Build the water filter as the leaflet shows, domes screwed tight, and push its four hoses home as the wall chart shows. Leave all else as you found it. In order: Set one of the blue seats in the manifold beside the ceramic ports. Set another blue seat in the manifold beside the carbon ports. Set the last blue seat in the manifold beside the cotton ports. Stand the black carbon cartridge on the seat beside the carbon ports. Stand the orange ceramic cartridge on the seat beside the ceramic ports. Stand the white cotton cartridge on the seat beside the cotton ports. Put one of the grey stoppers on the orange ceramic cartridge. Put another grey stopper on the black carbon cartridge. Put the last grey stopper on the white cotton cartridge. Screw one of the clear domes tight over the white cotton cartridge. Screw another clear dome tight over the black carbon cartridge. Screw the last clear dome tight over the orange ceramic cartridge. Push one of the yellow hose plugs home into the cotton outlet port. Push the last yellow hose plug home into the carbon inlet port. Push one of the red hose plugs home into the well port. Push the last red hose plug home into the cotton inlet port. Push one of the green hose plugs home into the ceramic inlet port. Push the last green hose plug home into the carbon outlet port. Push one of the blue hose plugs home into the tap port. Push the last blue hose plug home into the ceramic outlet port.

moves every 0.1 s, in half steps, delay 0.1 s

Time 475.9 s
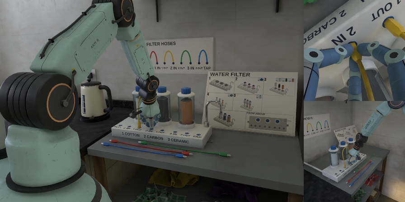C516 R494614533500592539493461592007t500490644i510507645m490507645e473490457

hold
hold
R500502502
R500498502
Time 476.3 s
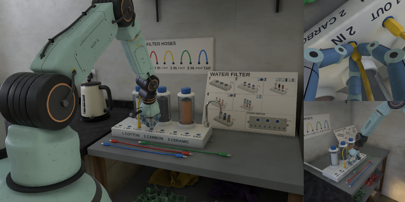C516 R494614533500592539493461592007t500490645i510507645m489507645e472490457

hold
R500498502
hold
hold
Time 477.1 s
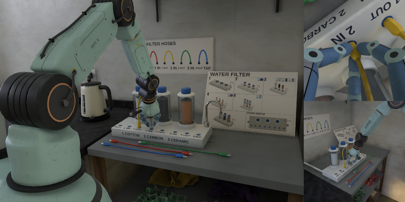C516 R494613534500592539493461592011t500487646i512507646m488507646e472489457

Rt500493500i506504500m494503500
Rt500492500i506504500m494504500
Rm496502501
hold
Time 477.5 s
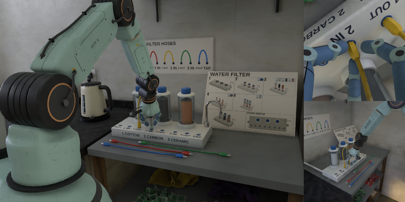C516 R494613534500592539493461592025t500479646i518511646m482510646e472489457

Rt500500501i501500501
hold
hold
R500500500
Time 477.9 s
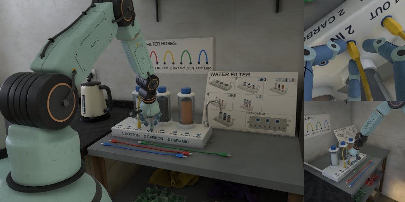C516 R494613534500592539493461592026t500479647i519511647m482510647e472489457

R501488490t500499500
R505470477
R505460464499504504500
R500464460497512510500
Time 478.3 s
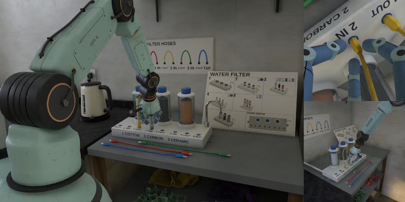C516 R494608529499592539494461592027t500478647i519511647m482510647e472484453

R489474462493524519500
R477486464492536529500
R464494469488548539500
R457498476484556544500
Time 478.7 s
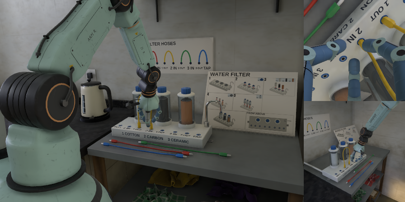C516 R489604521490593535525468591027t500478647i519511647m482510647e472479449

R452504481481562548500
R453508487479564548500
R455510491477564547500
R454512493477564547500
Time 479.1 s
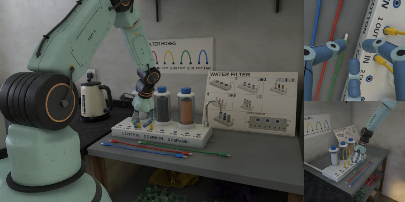C516 R479605518473592529571498571027t500478647i519511647m482510647e473480450

R454516497475566547500
R456520500473564545500
R457522502471564544500
R457526504469562544500
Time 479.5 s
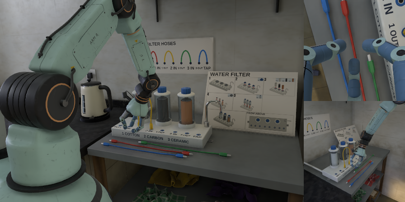C516 R469609518457586528590536526027t500478647i519511647m482510647e474485453

R456530508469562544500
R456538514469560544500
R462538515472550538500
R469536516478540529500
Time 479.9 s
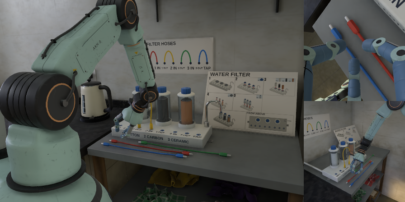C516 R459616520444577530574563477027t500478647i519511647m482510647e475494459

R478526511485526518500
R489514505495510509500
hold
hold
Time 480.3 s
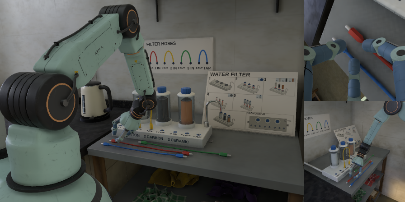C516 R456619522441574531565567465027t500478647i519511647m482510647e476498461

hold
R488504514t500501500
R476508529500498500500
R476518527
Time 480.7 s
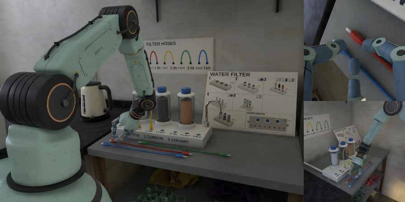C516 R453620525440574531566567466026t500479647i519511647m482510647e474500463

R484526516
R491528507
R493526503
R496516501
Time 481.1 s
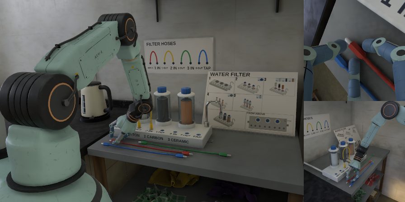C516 R451625527440574531566567466024t500479647i518508646m482508646e473505465

R498510500m499503501
Ri501505501
Rm499506502
Rt500505500i496503502m503503502
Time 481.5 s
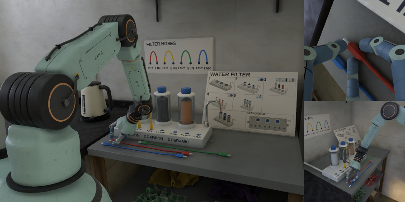C516 R451626527440574531566567466023t500479647i518507645m483507645e473505465

Ri496502502m503502502
Rt500505500i496502501m504501501
Rt500505500i495501501m504501501
Rt500505500i497502501m500503501
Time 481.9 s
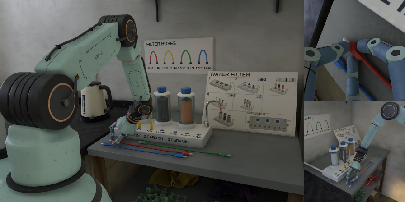C516 R451626527440574531566567466013t500485647i514504646m486504646e473505465

Rt500505500i500504501
Rt500502498i496501498m504501498
Rt500504497i492499497m508499497
R498502500i492499497
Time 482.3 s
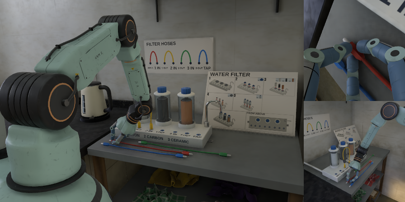C516 R451626527440574531566567466011t500487646i513504646m487504645e473505465

R498486500499498496500
R496468499495498491500
R486462496489496478500t500502499
R475466490483492465500t500502499i494498497m506498497
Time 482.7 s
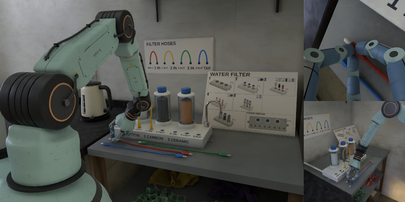C516 R450621526446580527571560464005t500491644i511504645m489504645e469499464

R473470494482492459500t500503499i493498497m507498497
R476470499484492457500t500503499i492497496m508497496
R479472503486494460500t500503499i491497496m509497496
R483474508488494460500
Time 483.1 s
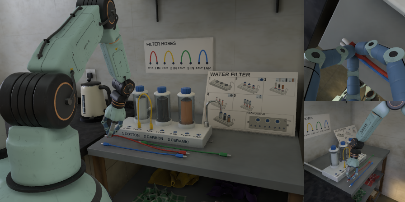C516 R446616525468593515586535464004t500493644i511504645m489504645e459490462

R484476510488494458500
R484478510490494458500
R486480512491490452500
R488478516491488448500
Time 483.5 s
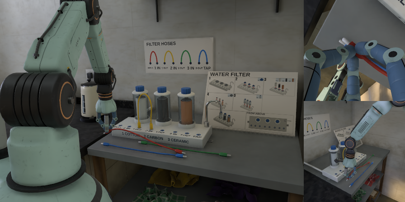C516 R443611527502600506595500467003t500494644i510504645m489504645e443486462

R489480521494484445500
R493482521494480441500
R495484523495474439500i491497495
R496488526493468438500
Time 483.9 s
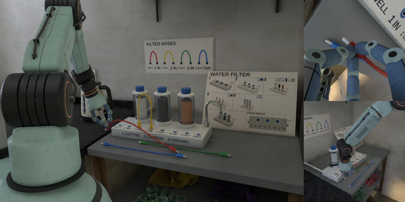C516 R443607531536593505591465479003t500494644i510504645m489503645e433489464

R500492528491460438500
R504494529488454440500
R508498531484448441500
R513502536480446445500
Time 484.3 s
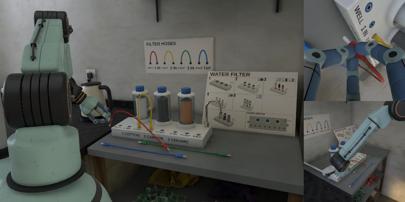C516 R445604539572567518566426514003t500494644i510504645m489503645e419501468

R522508544478456454500
R527514552478474469500m510498495
R529520551486496482500
R526522542495510493500
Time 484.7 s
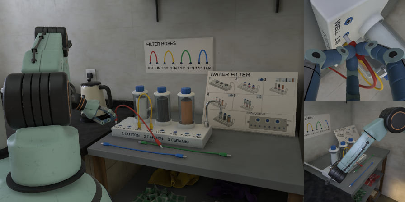C516 R449605548581552526542417536003t500494644i510504645m489503645e417510471

R515516524500510498500
hold
hold
hold
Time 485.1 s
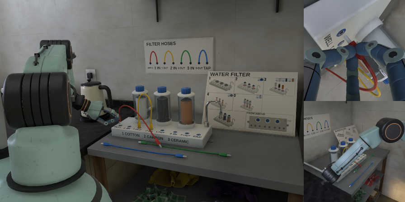C516 R452608552583551521543416534003t500494644i510504645m489503645e418521474

hold
R504504501496500499500t500503498i490496494m512497494
R504506499494500499500t500505497i487494492m514496492
R502508498m515495492
